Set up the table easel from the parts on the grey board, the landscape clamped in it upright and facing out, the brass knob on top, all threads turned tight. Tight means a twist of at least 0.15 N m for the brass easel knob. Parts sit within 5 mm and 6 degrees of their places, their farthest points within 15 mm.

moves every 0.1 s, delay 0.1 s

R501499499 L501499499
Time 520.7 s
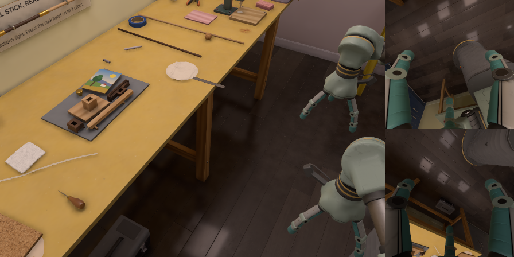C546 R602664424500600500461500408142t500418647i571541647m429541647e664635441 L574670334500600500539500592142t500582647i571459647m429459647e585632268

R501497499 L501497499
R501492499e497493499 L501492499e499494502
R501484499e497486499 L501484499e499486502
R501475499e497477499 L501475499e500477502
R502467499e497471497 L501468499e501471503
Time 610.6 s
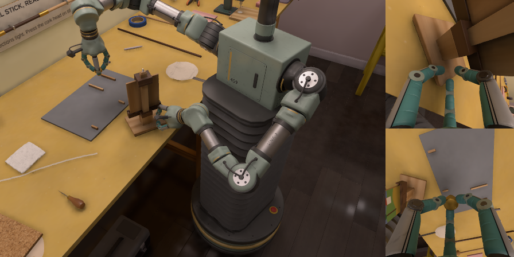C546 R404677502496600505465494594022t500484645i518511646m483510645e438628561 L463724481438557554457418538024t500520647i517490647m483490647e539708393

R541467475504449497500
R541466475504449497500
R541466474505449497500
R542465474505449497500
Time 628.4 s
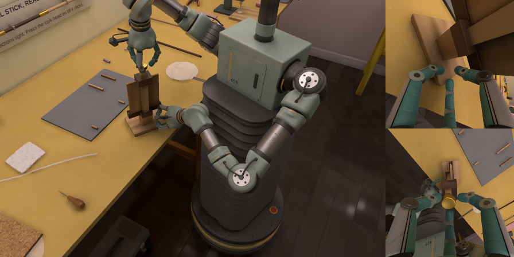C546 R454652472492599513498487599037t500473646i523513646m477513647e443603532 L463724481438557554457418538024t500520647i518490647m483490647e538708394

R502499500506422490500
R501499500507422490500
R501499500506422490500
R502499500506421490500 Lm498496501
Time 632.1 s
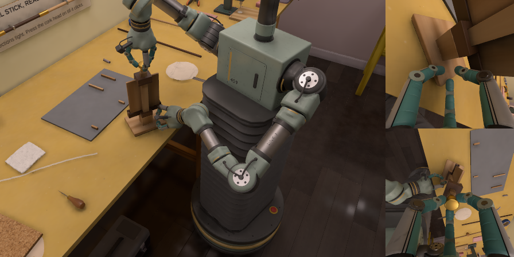C546 R454652471492599512474486596025t500484646i521511646m482510646e444602532 L463724481438557554457418538024t500520647i517490647m482490647e539708394

R502499501493578510500i486496495m510495496
R502499501493578510500 Li502495501
R502499501494578510500
R503499500494578510500
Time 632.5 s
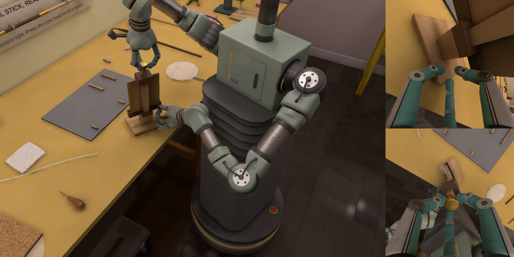C546 R454652471492599512554494584024t500484646i520511647m482510646e442604532 L463724481438557554457418538024t500520647i517490646m482490647e539708394

R503499500494579510500e497504496
R503499500494579510500 Li503495501
R503499500494579510500
R503499500493578509500 Lm500496500
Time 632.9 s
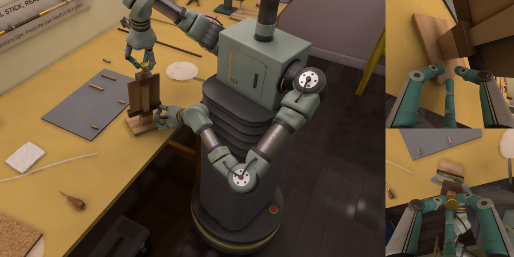C546 R454652471491599512599507516024t500483646i520511647m481510646e441605531 L463724481438557554457418538024t500520647i517490646m482490647e539708394

R502499500493578510500
R502500500493578510500
R503499500494578510500i487497495m512496495
R503499500494578509500 Li502495502
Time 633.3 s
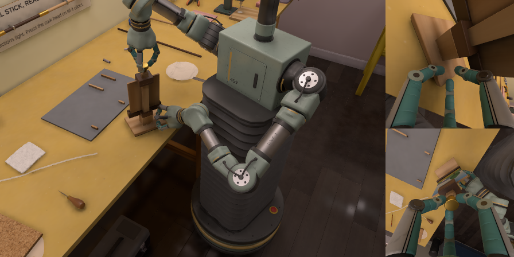C546 R454652472491599512577514438024t500483646i519511647m481510646e440608530 L463724481438557554457418538024t500520647i517490646m483490646e539708394

R503499500494578509500 Lm499496501
R503499500494578509500
R502499500494575509500
R502499500495556507500
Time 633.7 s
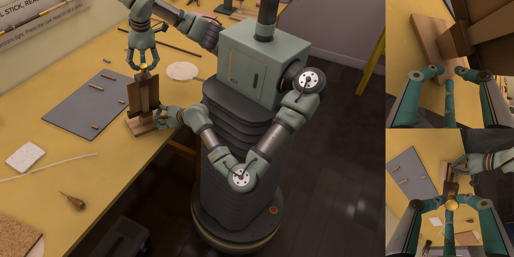C546 R454652472492599512505513401024t500484646i519512647m481510646e438611529 L463724481438557554457418538024t500520647i518490646m483490646e539708394

Lm499496502
hold
Li502496502
Rt500506497i488495494m513497494
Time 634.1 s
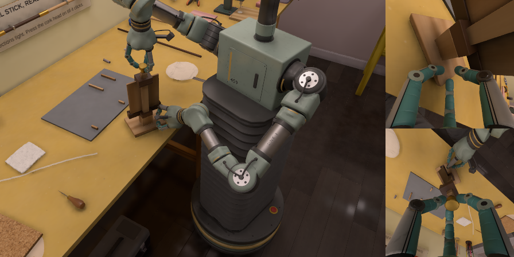C546 R454652471492599512458508410024t500484646i519512647m481510646e437613528 L463724481438557554457418538024t500520647i518490646m483490647e539708394

Li501496502
Rt500505498i491496496m509497496
Rt500501499i496499499m503499499
R502498500501497500500t500499500i500501500m499500500
R501498500501488499500t500498500i501501500m498501500
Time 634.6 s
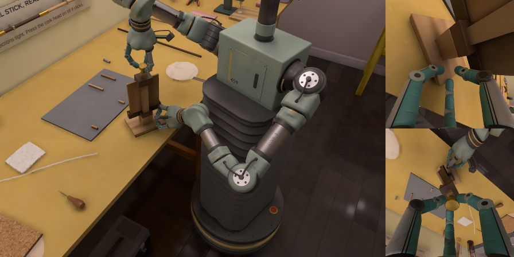C546 R454652472492599512457507410026t500483646i520512647m481511646e436613528 L463724481438557554457418538024t500520647i518490647m483490647e539708394

R501499500502475497500t500497500i502502500m497502500 Li501496501
R501499500504456495500t500496500i503502500m497502500 Lm498496501
R502499500505441493500t500493500i504502500m496502500
R502499500506430491500t500494500i501500500m499501500
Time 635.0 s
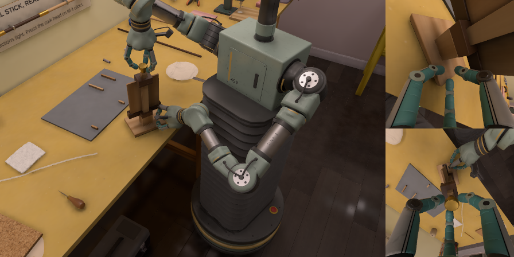C546 R454652472492599512485511402033t500479646i523514647m477513646e437612528 L463724481438557554457418538024t500520647i517490647m483490647e539708394

R502499500506425490500i499499500 Li501496500
R502499500507423490500 Lm498496500
R501498500506422491500i499499500
R502498500506422491500
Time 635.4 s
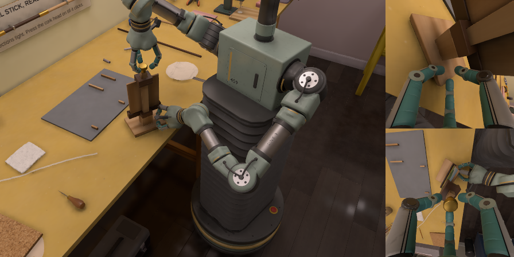C546 R454652472492599513559515421037t500474646i523514647m476513646e439609529 L463724481438557554457418538024t500520647i517490647m483490646e539708394

R502498500506422490500
R502499500507422490500t500499500
R502499500507422490500 Lm499497502
R502499500506422491500
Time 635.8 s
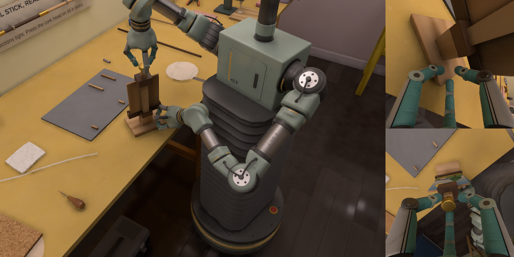C546 R454652472492599513599509492037t500474646i523514647m477513646e440606531 L463724481438557554457418538024t500520647i517490646m482490646e539708394

R502499500506422490500
R502499500506421490500
R501499500506421490500
R501499500506422491500
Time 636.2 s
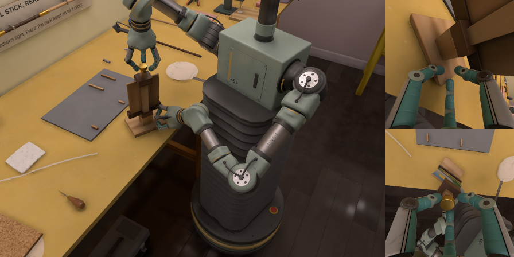C546 R454652472492599512573497568038t500473646i523514647m477513646e442604531 L463724481438557554457418538024t500520647i517490646m483490647e539708394

R501498500506422491500
R502498500506422491500 Lm499496501
R502499500507422490500
R502499500507422490500
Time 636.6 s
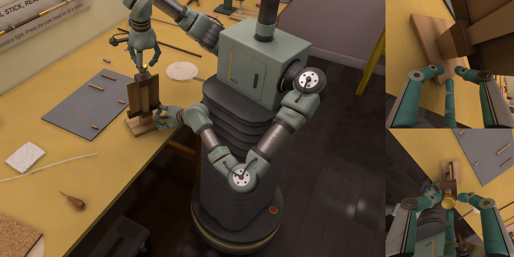C546 R454652471492599512498488599038t500473646i523514647m477513646e443603532 L463724481438557554457418538024t500520647i517490646m483490647e539708394

R502499500507422490500
R501498500506422490500 Li501496502
R501499500506421490500
R501499500506421490500
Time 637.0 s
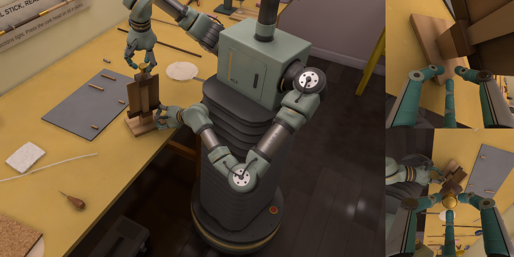C546 R454652471492599513425486564038t500473646i523514647m477513646e444601532 L463724481438557554457418538024t500520647i517490647m483490647e539708394

R502499500506422490500
R502499500506422491500
R502498500506422491500
R502498500507422491500 Li501495501
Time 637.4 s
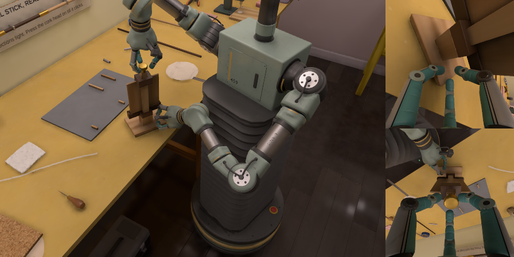C546 R454652471492599512401494487038t500473646i523514647m477513646e445601533 L463724481438557554457418538024t500520647i517490647m483490647e539708394

R502499501507425491500
R502499500505445493500
R501499500503467496500
hold
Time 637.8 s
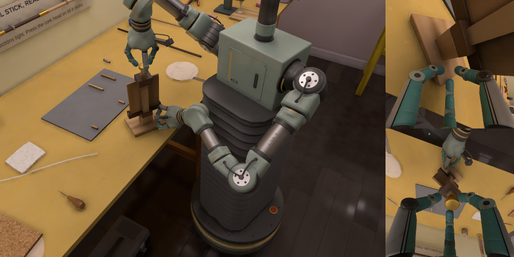C546 R454652472492599512435504424038t500473646i523514647m477513646e445600533 L463724481438557554457418538024t500520647i517490647m483490647e539708394

hold
Li501495500
Lm499496500
Rt500503501i496497500m503498501
Rt500504501
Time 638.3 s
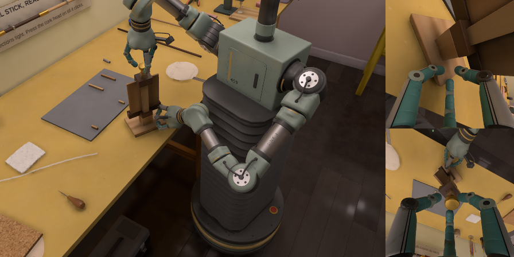C546 R454652471491599512441505419037t500473646i523514647m477513646e446600533 L463724481438557554457418538024t500520647i517490646m483490646e538708394

R502499500500501500500t500505500i498498500m504498500
R502499500500502500500t500506500i501500500m505497500
Rt500506500m505497500 Lm499496501
R502499501500502500500t500505500m501500500
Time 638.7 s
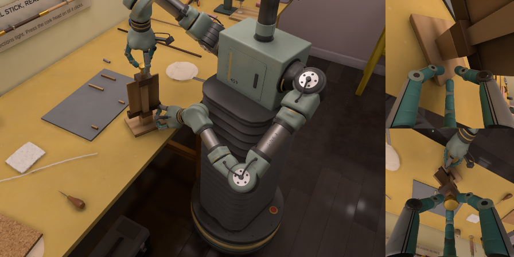C546 R454652471492599512440505420029t500480647i521512647m481511647e446600533 L463724481438557554457418538024t500520647i517490646m482490646e539708394

R502499500500504500500t500501499i498499499m502499499 Li501496502
R502499500499512502500t500504498i493496498m507496497 Lm499496502
R502499500498523503500t500507497i489494496m511492495
R502499500496542506500t500506497i491495496m509493495
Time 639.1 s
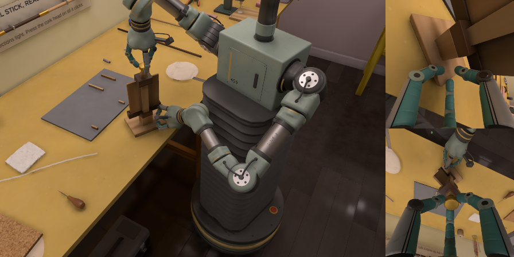C546 R454652471492599513435504424026t500482647i521511647m482511647e445600533 L463724481438557554457418538024t500520647i517490647m482490646e539708394

R502499500495558507500i491496497e500501499
R502499500494569509500m508494496
R501498500494575509500
R501498500494577510500t500507497
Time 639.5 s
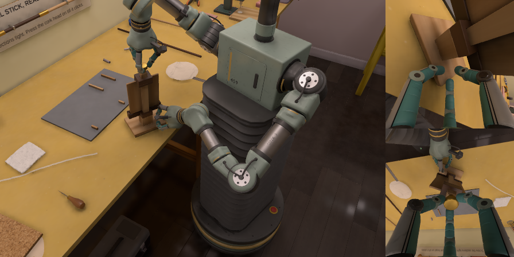C546 R454652471492599512404495473025t500482646i521511647m483510647e445600533 L463724481438557554457418538024t500520647i517490647m483490647e538708393

R501499501494578510500t500508497i490496496m510493495
R502499500493578510500i489495495
R502499500493578510500t500509496i488495495m511492494
R502499501493578510500
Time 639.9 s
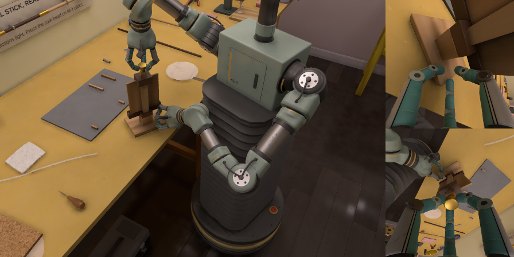C546 R454652471492599512416486553025t500482646i520511647m482510647e445601532 L463724481438557554457418538024t500520647i517490647m483490647e538708393

R502498501494579510500 Lm499496501
R502498501494579510500
R502498500494579510500
R502499501494578510500 Li501495501
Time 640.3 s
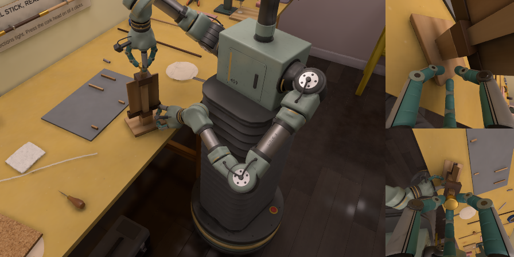C546 R454652471492599512485486598025t500482646i520511647m483510647e444602532 L463724481438557554457418538024t500520647i517490647m483490647e538708394

R502499501493578510500 Li501495500
R502499501493578510500 Lm500496500
R502499501494578510500
R503499500494578510500
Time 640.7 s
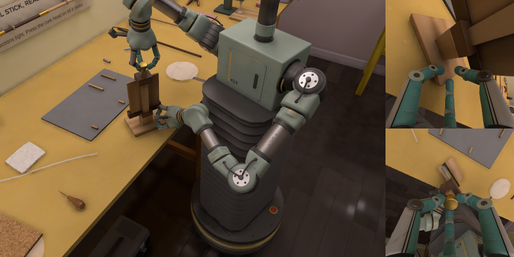C546 R454652471492599512563496578025t500482646i520511647m482509646e442604532 L463724481438557554457418538024t500520647i517490646m483490647e538708394

R503499500494579510500
R503499500494579510500e496505496
R502499501493579509500 Li502495502
R502499501493578510500 Lm500496501
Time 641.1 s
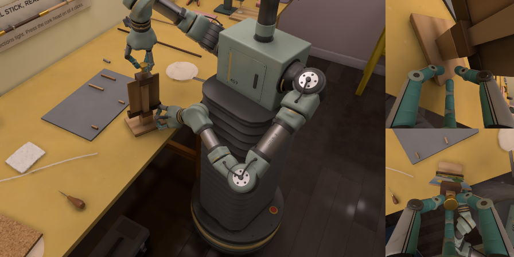C546 R454652471491599512600508506025t500482646i520511647m482509646e441606531 L463724481438557554457418538024t500520647i517490646m482490646e538708394

R502499500494578510500
R503499500494578509500
R503499500494578509500
R503499500493578510500
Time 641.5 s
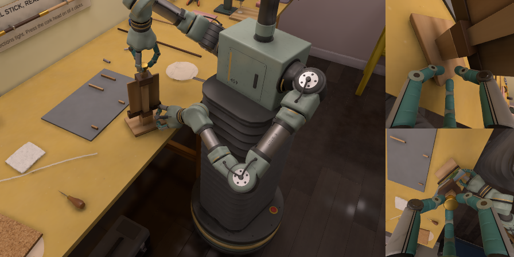C546 R454652472492599512570515430025t500482646i519511647m482509646e440608530 L463724481438557554457418538024t500520647i517490646m483490647e538708394

R502499500494578510500
R502499500494579510500
R502499500494575509500
R502499500495556507500 Li501496502
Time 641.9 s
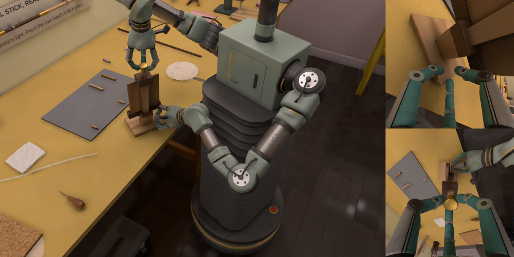C546 R454652472492599513494512401025t500482646i519512646m482509646e438611528 L463724481438557554457418538024t500520647i517490646m483490647e538708394

hold
Rt499507497i492495496m510494496
Rt499506498i494496497m508495497
Rm509495496
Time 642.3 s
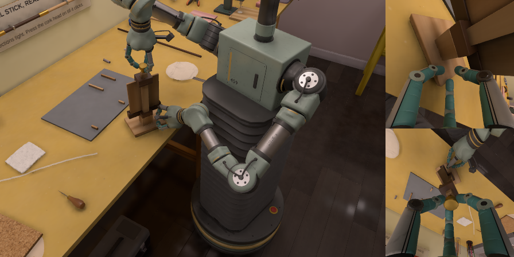C546 R454652472492599512457508410025t500482646i519511646m481509647e436613528 L463724481438557554457418538024t500520647i517490647m483490647e538708394

hold
Rt500505498i495497498m507496497 Li502496501
Rt500502499i498499499m502498499
R502499500500497500500t500499500i501500500m499500500 Lm500497501
R502499500501488499500t500498500i502501500m498501500
R502499500502475497500t500496500i503502500m497501500
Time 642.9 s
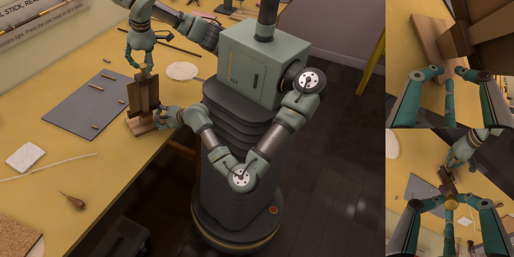C546 R454652472492599512457508410027t500481647i520512647m481510647e436613528 L463724481438557554457418538024t500520647i517490647m483490647e538708394

R502499500504456494500t500495500i504502500m496502500
R502499500505440492500t500494500i502501500m497503500
R502498500506430491500i500499500m499502500
R501498500506425491500i499499500
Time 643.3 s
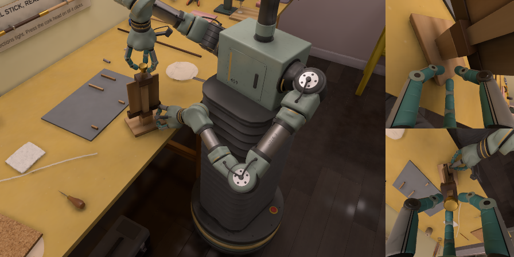C546 R454652472492599512493512401036t500476647i524514647m477512647e437612528 L463724481438557554457418538024t500520647i518490647m483490647e538708394

R501499500506423491500
R501499500506422491500 Li501495500
R502499500507422490500
R502498500507422490500
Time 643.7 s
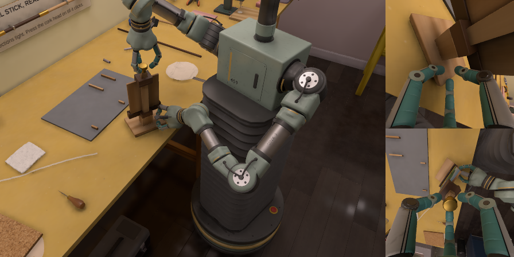C546 R454652472492599512568514428037t500474647i523513647m477513647e439609530 L463724481438557554457418538024t500520647i518490647m483490647e538708394

R502498500507422490500 Lm499496501
R502499500506422490500
R502499500506422490500 Li501496501
R502499500506422491500
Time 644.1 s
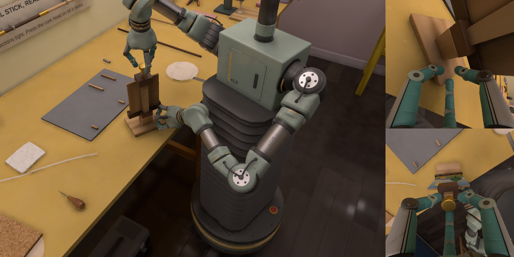C546 R454652472492599513600508502037t500474647i523513647m477513647e441606531 L463724481438557554457418538024t500520647i518490646m483490647e538708394

R502498500506422491500
R501499500506422491500 Lm498496501
R501499500506422490500
R501499500507422490500
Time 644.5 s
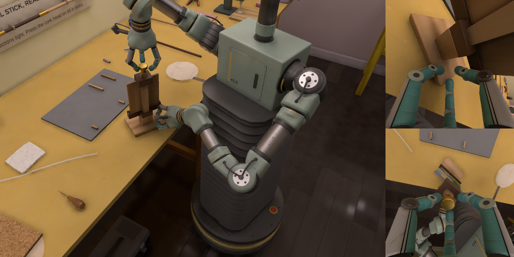C546 R454652472492599512566496575037t500474647i523513647m477513647e442604531 L463724481438557554457418538024t500520647i518490646m483490647e538708394

R502498500507421490500 Li500496502
R502499500507421490500
R502499500506422490500
R502499500506422490500
